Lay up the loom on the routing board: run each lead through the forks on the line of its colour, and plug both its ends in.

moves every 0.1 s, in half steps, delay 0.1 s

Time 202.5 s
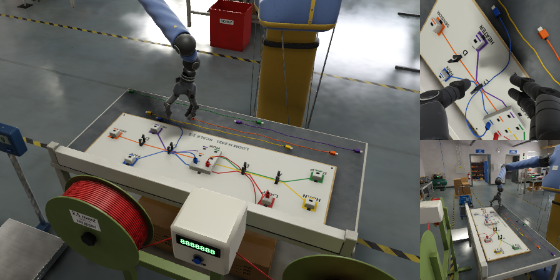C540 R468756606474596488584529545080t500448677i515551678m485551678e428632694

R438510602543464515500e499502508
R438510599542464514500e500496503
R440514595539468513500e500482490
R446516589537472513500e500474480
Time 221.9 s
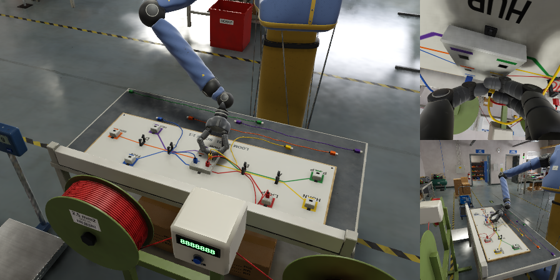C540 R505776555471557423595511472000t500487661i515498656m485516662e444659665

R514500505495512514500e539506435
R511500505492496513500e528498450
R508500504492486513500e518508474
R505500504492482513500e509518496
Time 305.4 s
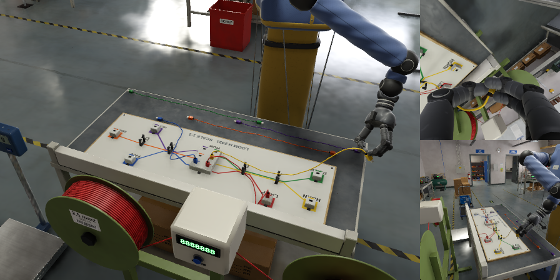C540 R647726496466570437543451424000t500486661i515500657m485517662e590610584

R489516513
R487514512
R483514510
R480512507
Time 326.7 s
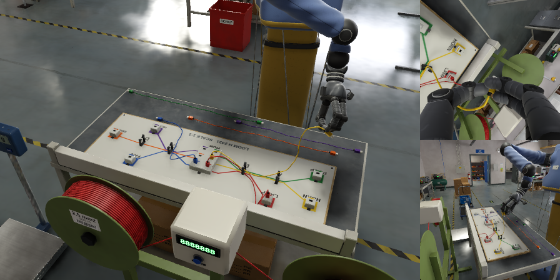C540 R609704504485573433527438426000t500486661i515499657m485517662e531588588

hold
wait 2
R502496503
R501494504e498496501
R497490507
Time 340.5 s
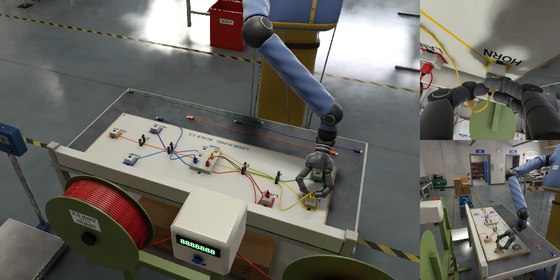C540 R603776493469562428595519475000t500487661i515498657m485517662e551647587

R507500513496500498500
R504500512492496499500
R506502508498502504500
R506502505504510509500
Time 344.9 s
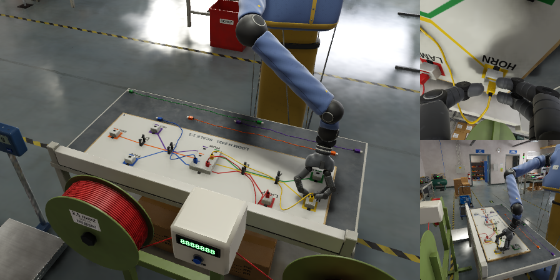C540 R604778494477583449597513478022t500477659i515520660m485523660e546645587

Rm500499500
hold
R502496503t500496500i500505500m500504500
R505492506t500487501i500513500m500512500
R505484511t500485506i500521512m500521512
R510468525t500480516i500520516m500520516e495480496
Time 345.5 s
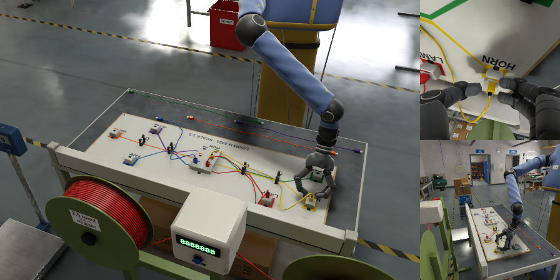C540 R604777495477583449597513478035t500470659i515528660m485528660e545645587

R514454537t500482516i500514513m500514513
R508440551501498502500i500508507m500508507
R497432564505496504500i500506504m500506504
R476430572510494503500e447450502
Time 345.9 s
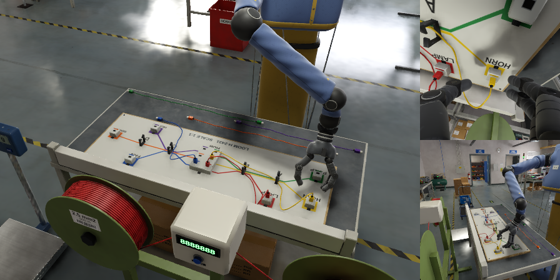C540 R606767504478583449597514480074t500450676i515547676m485547676e541639586

R454436576514490505500e430444506
R430450578517486507500t500499499e416448514
R416466578522484506500t500499500e412458522
R409482579523482508500e408464527
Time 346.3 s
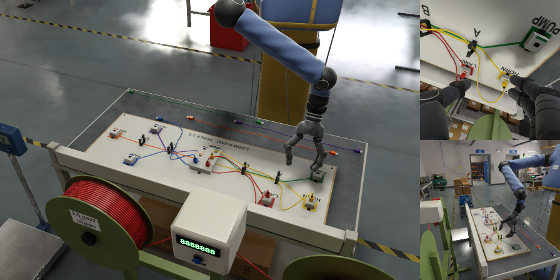C540 R594755520479587455598518490079t500449676i515550678m485550678e525627588

R407492580523482508500
R407498583525482507500
R405502584525482507500e415482539
R405504584523480508500e421480540
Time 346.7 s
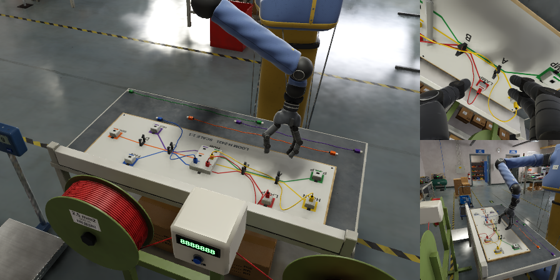C540 R573754538480592466597523508080t500448677i515550678m485550678e504620595

R408504584524480510500e423486541
R406504585526482508500e427486543
R407504582525482507500e430486546
R407504583525480507500e431486548
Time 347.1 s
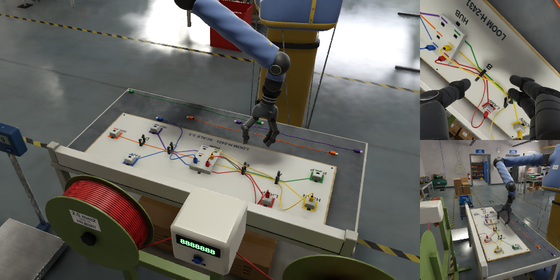C540 R553755556479596479593526526080t500448677i515550678m485550678e488615604

R406504585525480507500e436486549
R405502584523482508500
R405502584524482510500
R406504585524480510500
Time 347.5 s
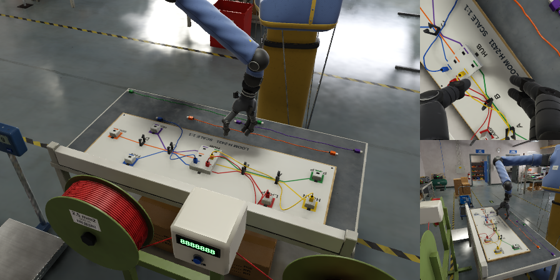C540 R535757572477597490588525541080t500448677i515550678m485550678e473612615

R409504583523480508500e451490545
R407504583523482508500e454490546
R407502583523482508500e455492547
R408504584523480508500e456498549
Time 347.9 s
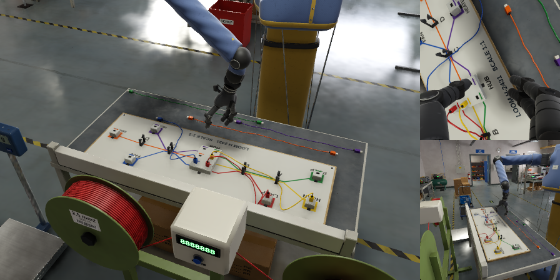C540 R511758593471596504578521560080t500448677i515550678m485550678e462610626

R408504584523480508500e461498545
R408504584523482508500e465502543
R408502581523482508500e466500545
R409504583523480508500e469502542
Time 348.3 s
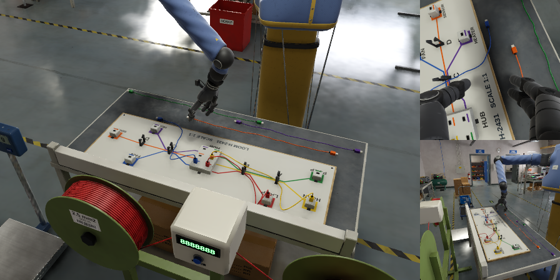C540 R490760611465593515567513573080t500448677i515550678m485550678e452608637

R409504583523480508500e472500540
R411508582521482509500
R411514582519484509500
R414526579517486507500
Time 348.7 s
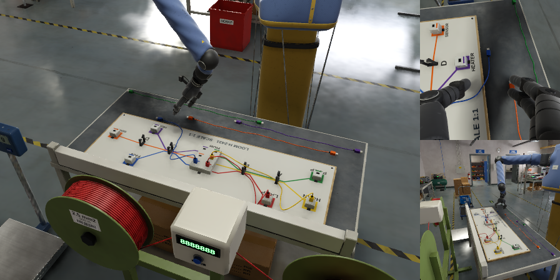C540 R470762629458587524555503584080t500448677i515550678m485550678e445608647

R419538576515488507500e466544559
R428550567511490505500e469556562
R438556557508492504500e471562563
R456552542e484556543
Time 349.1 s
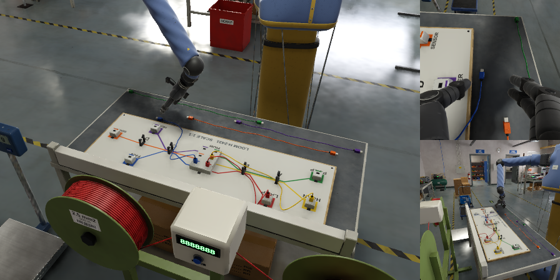C540 R452772644453583529547496588080t500448677i515550678m485550678e438616660

R474544529502498503500e489548533
R489530513e494538522
R499518506e496526515
hold
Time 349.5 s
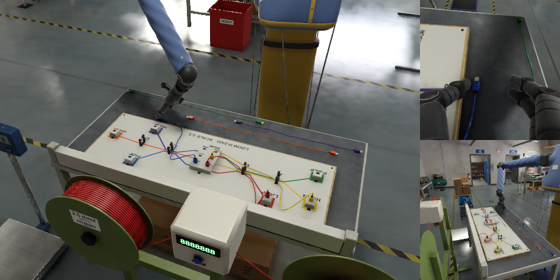C540 R446781649451582530546495588080t500448677i515550678m485550678e436626666

hold
hold
hold
hold
hold
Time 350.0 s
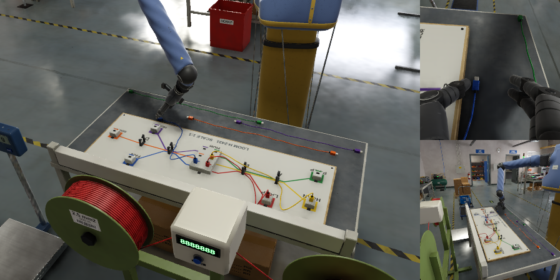C540 R446781649451582530546495589080t500448677i515550678m485550678e436628667

hold
R503498500
hold
hold
R504496502
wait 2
R500500503500498500500
R497504502
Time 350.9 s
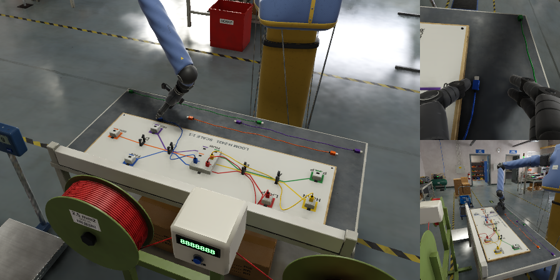C540 R447781649451582530546495589080t500448677i515550678m485550678e436628667

R498506504500498500500
R500506503
R501508502
R501508502
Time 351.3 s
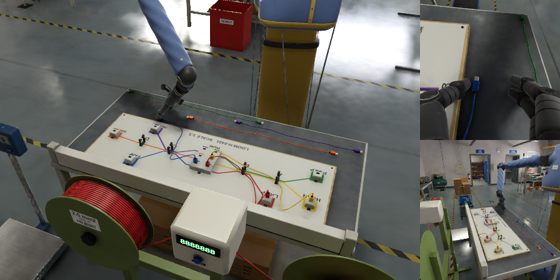C540 R446783649451582529545495589080t500448677i515550678m485550678e436629667

R502506503
R504506502
R504506502
R503506500
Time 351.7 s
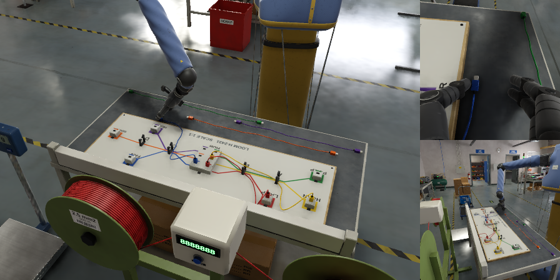C540 R446785650451582530545495589080t500448677i515550678m485550678e436630666

R503504500
hold
hold
hold
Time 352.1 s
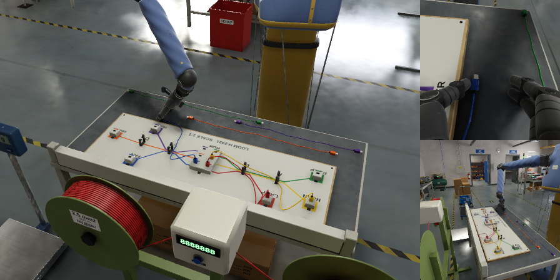C540 R446787650451582529545495589080t500448677i515550678m485550678e437631666

R505496506
R508496514
R510496525
R515496531
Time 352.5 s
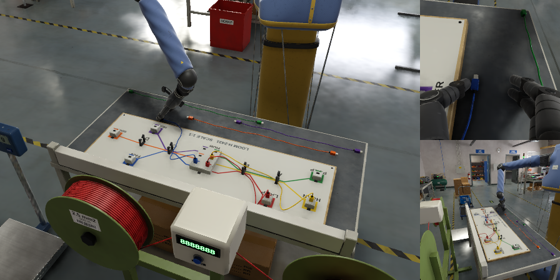C540 R446787651451582529545495589080t500448677i515550678m485550678e436631667

R517496534
R515496534
R513488528
R510478520t500504499i500496499m500496499e494488509
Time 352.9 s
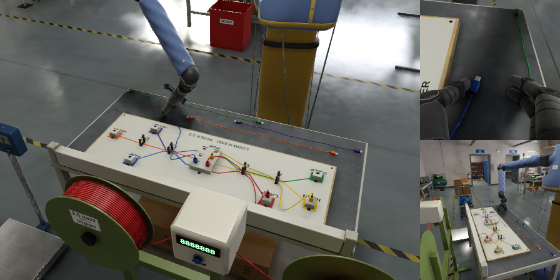C540 R449787657451582529545495589080t500448677i515550678m485550678e435632669

R503472508503496500500t500510491i500488488m500488488
R495472494506490498500t500512487i500488487m500488487
R489486481509482496500t500513484i500488484m500488484
R481500474511476495500t500511489i500490490m500490490
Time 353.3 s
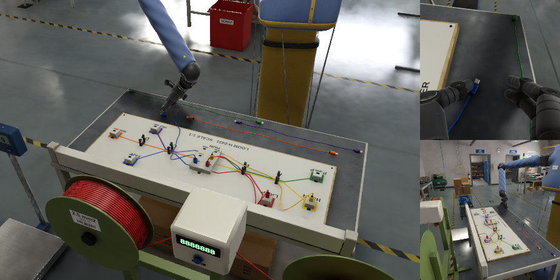C540 R449782659450582529541493591060t500457670i515539670m485539670e434628671

R481510474511476495500i500489495m500489495e497512510
R486512481506480495500i500490498m500490498e495520521
R493512490503488498500t500502500i500495500m500495500e498516511
R499508496t500503500i500497500m500497500e501510502
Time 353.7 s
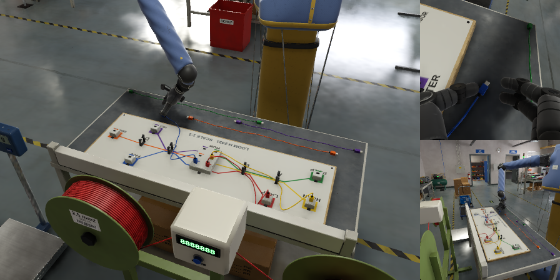C540 R445784654449582527525484596037t500468658i515527660m485527660e434630672

R503504500t500506500
Rt500500499i500497499m500497499
Rt500503498i500494498m500494498
Rt500501500i500499500m500499500
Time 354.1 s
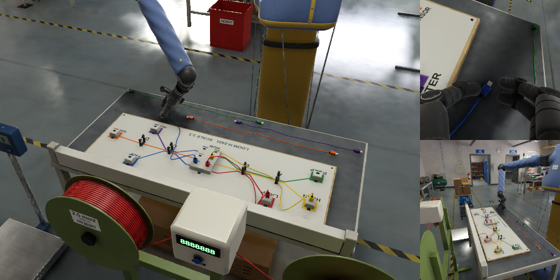C540 R445786653449582526523484596030t500472658i515524660m485524660e434631672

Rt500507499i500496499m500496499
Rt500502501i500503501m500503501
hold
hold
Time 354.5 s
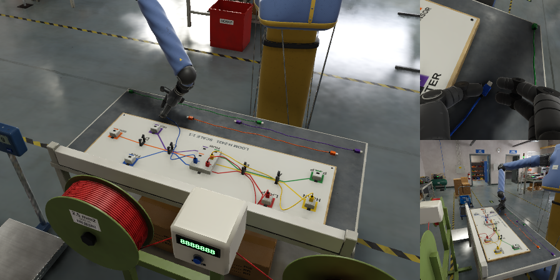C540 R445786653449582526523484596023t500476657i515521659m485521659e434631672

R503496500500504500500
R502496499500508500500
R500496497500512500500
R502496496500518500500
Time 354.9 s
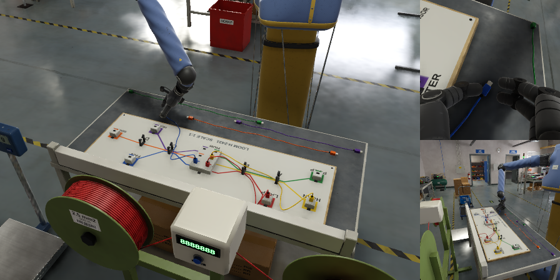C540 R445786653450582527526484595027t500475658i515524660m485524660e434631672

R503498493500524500500
R503498493500526500500
R501496494500524500500
R502496496500520500500
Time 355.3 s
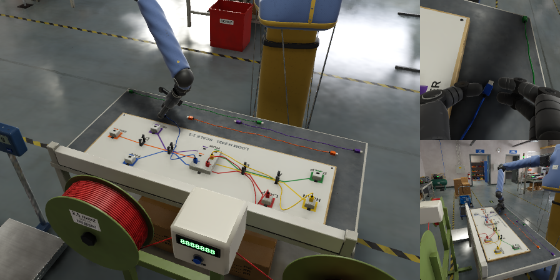C540 R445786651455582535541484590027t500475658i515524660m485524660e435632670

R502496499500516500500
R503496500500510500500
hold
R503498500
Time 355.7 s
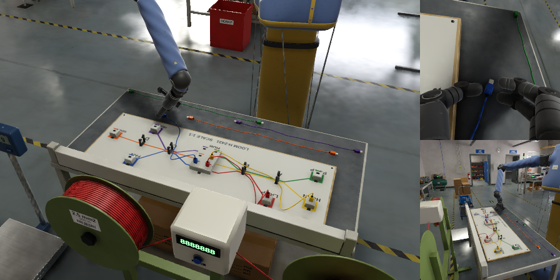C540 R445785651460582540552484584027t500475658i515524660m485524660e435632670

hold
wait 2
R503500500501502502500t500502500i500499500m500499500
R503504500t500506498i500496498m500496498
R503506500t500503499i500498499m500498499
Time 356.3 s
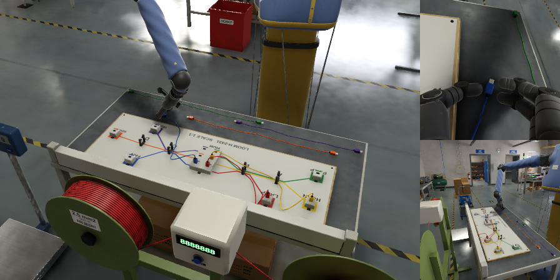C540 R445786650460582541552484584026t500475658i515524660m485524660e436633669

R503506500t500506497i500495498m500495498
R503506500t500499501i500500501m500500501
R503508500t500503499i500496499m500497499
R503508500t500497503i500501502m500502502
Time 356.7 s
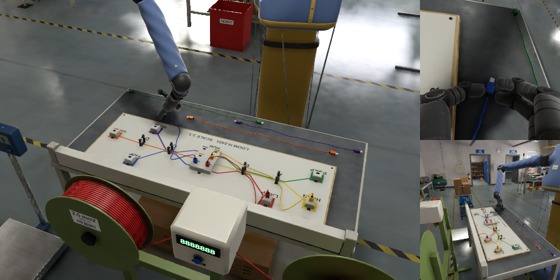C540 R445788650460582541553484583017t500480656i515520658m485520658e437634667

R501508502t500497502i500501501m500501501
R501506502
R502506503
R501496502
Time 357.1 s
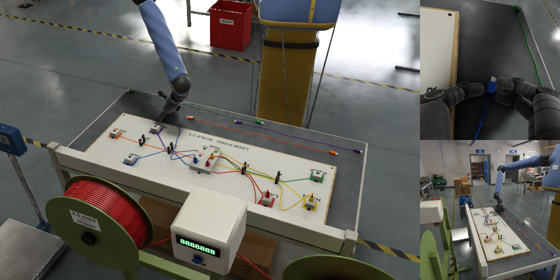C540 R445790650460582541553484583021t500478658i515521660m485521660e437636667

hold
R503496500
hold
hold
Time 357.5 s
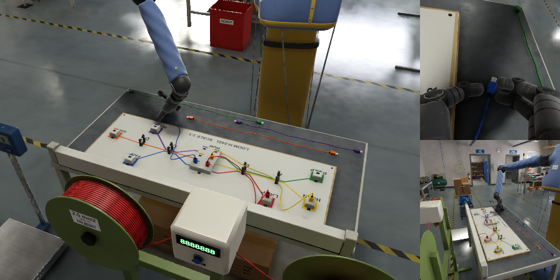C540 R445790650459582541553484584021t500477659i515521660m485521660e437636667

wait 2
R504496502496500505500
R505494504490498510500
R505496504490498510500
R504500502
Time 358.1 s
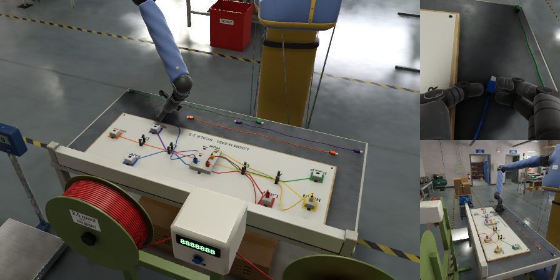C540 R445790650457582538553489584022t500477659i515521660m485521660e437636667

R503502500
R500502500
R501502502
R503502500
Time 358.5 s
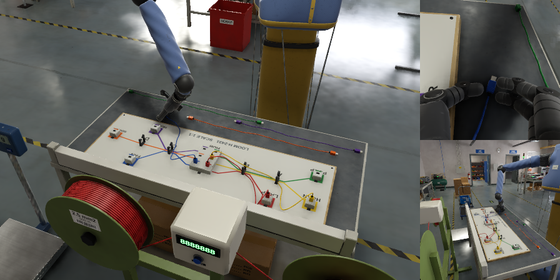C540 R445791650455581536553492585022t500477659i515521660m485521660e437636667

R503496500m500501501
hold
hold
hold
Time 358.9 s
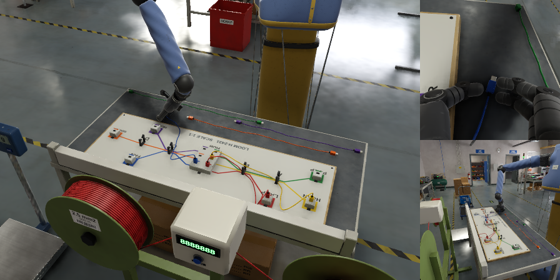C540 R445791650455582536553492585022t500477659i515521660m485522660e437636667

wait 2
Rt500506499i500495500m500495500
Rt500506499
Rt500505500
Rt500503500i500495500m500495500
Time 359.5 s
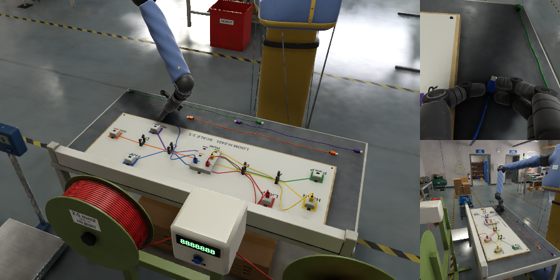C540 R445791650455582536553492585014t500481658i515517660m485518660e437636667

Rt500502500i500495500
Rt500503500i500495500m500496500
Rt500498500i500495500m500501500
Rt500498500i500495500m500501500
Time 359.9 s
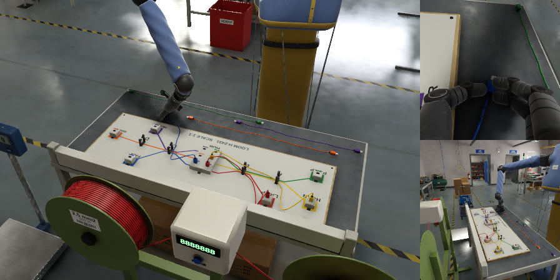C540 R445791650455582536553492585008t500483659i515512660m485515660e437636667

Ri500495500
Rt500503499i500500499m500499500
Rt500505498i500500498m500497499
Rt500508497i500498498m500494498
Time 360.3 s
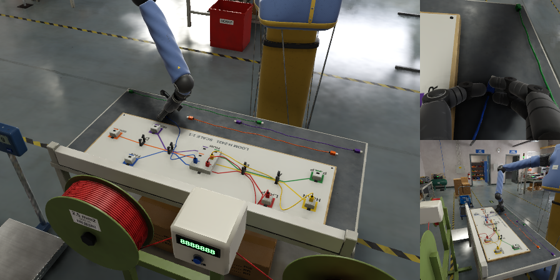C540 R445791650455582536553492585007t500483658i515508659m485516659e437636667

Rt500504498i500499499m500496499
Rt500502499
Rt500503498m500495498
hold
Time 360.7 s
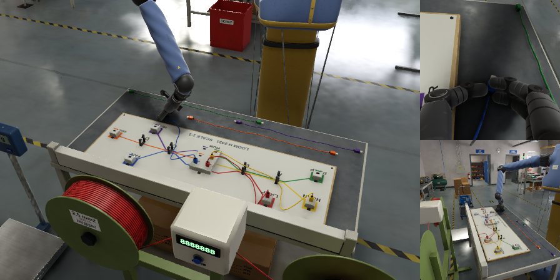C540 R445791650455582536553492585005t500485658i515507658m485516660e437636667

Rt500504498i500499500m500494498
Rt500505498i500498499m500493497
Rt500506497
Ri500498499m500492497
Rt500507497i500498499m500491496
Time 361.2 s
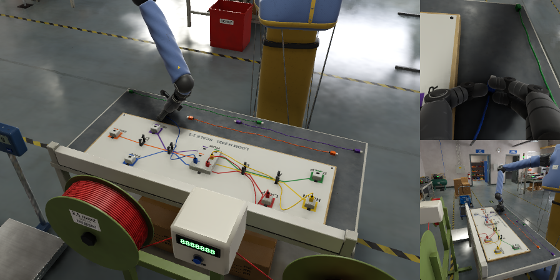C540 R445791650455582536553492585004t500485658i515506657m485516660e437636667

hold
Ri500498500
hold
hold
R502494503t500508496i500498499m500489495
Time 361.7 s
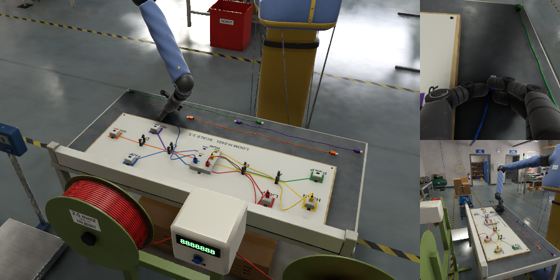C540 R445791650455582536553492585002t500486658i515504657m485516660e437636667

R502490503t500513492i500495496m500485492
R501484502i500495497
R501478502t500510495i500498499m500485492
R501476502t500506498i500502502m500487494
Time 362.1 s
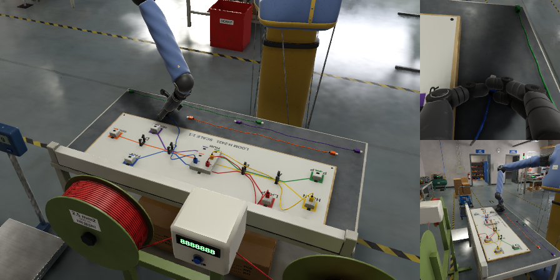C540 R445789650455582536553492585000t500487658i515501655m485517661e437636668

R502476503
R504482502
R503488500t500506496
R500492500
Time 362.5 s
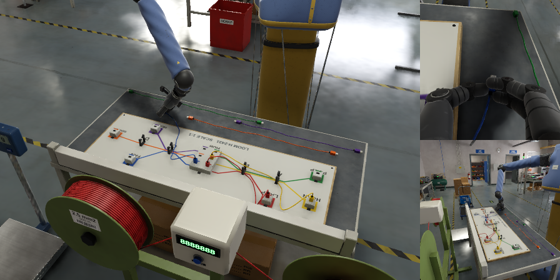C540 R446785650455582536553492585001t500486659i515502657m485517662e435633670

R501494502
hold
hold
hold
R503490500
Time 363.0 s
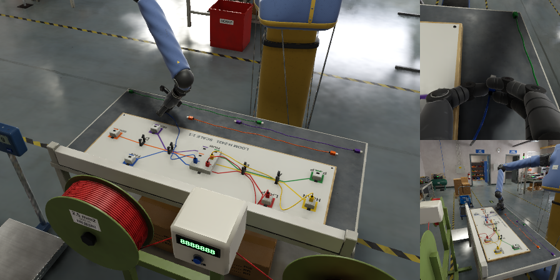C540 R445784650455582536553492585001t500486659i515503657m485517662e435633670

R501482502
R502470503
R501460509497504500500
R497452517490510500500
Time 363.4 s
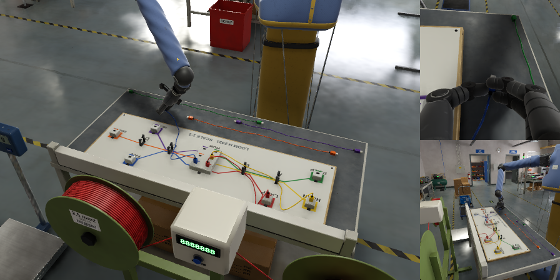C540 R445780650455582536553492584001t500486659i515503657m485517662e434631672

R493450527483514500500t500507496i500499500m500487492e467460581
R491454541474520499500t500506496i500500501e465452605
R488460548472524498500
R488464551470526500500i500500499
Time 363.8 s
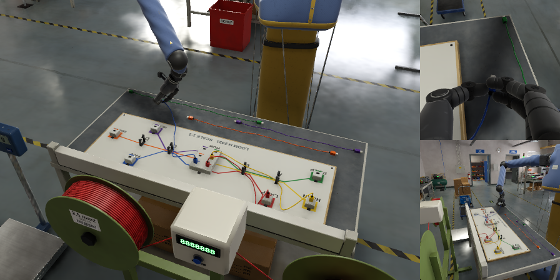C540 R443771657460587528563504577001t500486659i515502657m485516662e428623688

R489468550469526498500i500500499
R488470548469524498500t500509495i500498498m500485491
R488472551472524498500t500507496i500499500m500487492
R489478553472524498500t500509495i500498499m500485491
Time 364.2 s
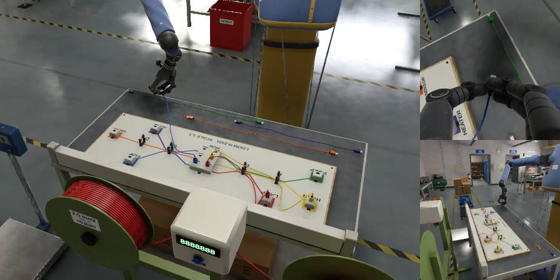C540 R440764667465592515577519561001t500486659i515502656m485516661e423618721

R490490547474520499500t500511494i500497499m500483490
R489504543483516500500t500513493i500496498m500482489e512488588
R490520534491510501500t500514491i500496497m500481488
R492534526498504501500t500512492i500498498m500482488
